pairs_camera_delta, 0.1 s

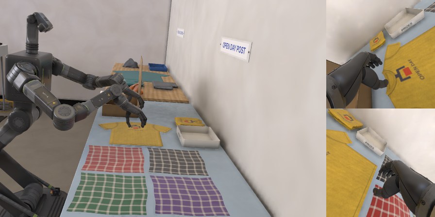R -152 90 1647, 3 96 29, 99 -5 9, 54, tips 16 15 124, 21 83 126, 4 85 125, -12 85 122, -27 87 109. L -183 -1 1952, 3 95 30, -98 8 -16, 55, tips 16 -15 125, 21 -83 126, 4 -86 125, -12 -85 122, -27 -87 109. Base. Camera 674, 10 -96 -28

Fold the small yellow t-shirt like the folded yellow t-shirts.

R: position x=+26 y=+31 z=+13 rotation rx=-0.2 ry=-0.6 rz=+2.0 grip=+2 thumb thumb_x=-1 thumb_y=-6 thumb_z=+0 index index_x=+0 index_y=+1 index_z=-1 middle middle_x=+0 middle_y=-1 middle_z=+1 ring ring_x=+0 ring_y=-1 ring_z=+0 little little_x=+0 little_y=+0 little_z=+0 | L: position x=+27 y=+30 z=+13 rotation rx=-0.1 ry=-1.5 rz=+1.7 grip=+2 thumb thumb_x=-1 thumb_y=+6 thumb_z=+0 index index_x=+0 index_y=-1 index_z=+0 middle middle_x=+0 middle_y=+2 middle_z=+0 ring ring_x=+0 ring_y=+1 ring_z=+0 little little_x=+0 little_y=+0 little_z=+0 | base forward=+0 left=+0 turn_left=+0.0
